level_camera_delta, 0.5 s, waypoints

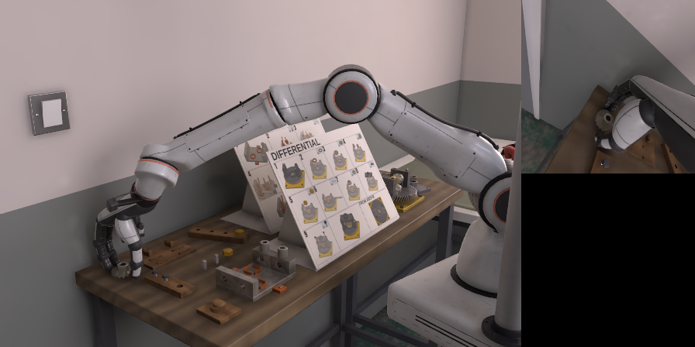R -328 571 1155, 1 100 0, -77 0 64, 66, tips 21 23 177, 33 110 178, 9 110 178, -14 57 94, -30 56 85. Base. Camera 1457, 0 29 96, 100 2 0

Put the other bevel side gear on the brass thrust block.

R501508501500500500500t500500500r500500500l500500499 B500500500
